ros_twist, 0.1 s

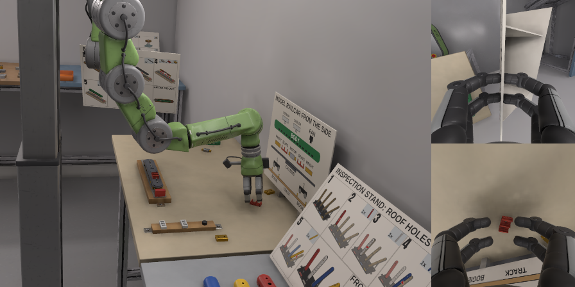R 529 -148 23, 17 -7 -98, 37 93 0, 36, tips 18 -26 131, 18 25 131, -18 25 131, -18 -25 131. L 175 623 329, 8 33 -94, 21 92 34, 0, tips 20 5 129, 18 -9 131, -18 -9 130, -18 5 128. Base. Camera -18 -1442 681, 28 90 -33, 96 -26 9

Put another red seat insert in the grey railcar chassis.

right_twist: {linear: {x: 0.062, y: -0.033, z: 0.028}, angular: {x: -0.11, y: -0.16, z: -0.73}}
right_gripper: {position: 0.035}
right_thumb: {thumb_x: 0.000, thumb_y: 0.000, thumb_z: 0.000}
right_index: {index_x: 0.000, index_y: 0.000, index_z: 0.000}
right_middle: {middle_x: 0.000, middle_y: 0.000, middle_z: 0.000}
right_ring: {ring_x: 0.000, ring_y: 0.000, ring_z: 0.000}
left_twist: {linear: {x: 0.000, y: 0.000, z: 0.000}, angular: {x: 0.00, y: 0.00, z: 0.00}}
left_gripper: {position: 0.000}
left_thumb: {thumb_x: 0.000, thumb_y: 0.000, thumb_z: 0.000}
left_index: {index_x: 0.000, index_y: 0.000, index_z: 0.000}
left_middle: {middle_x: 0.000, middle_y: 0.000, middle_z: 0.000}
left_ring: {ring_x: 0.000, ring_y: 0.000, ring_z: 0.000}
cmd_vel: {linear: {x: 0.000, y: 0.000}, angular: {z: 0.00}}
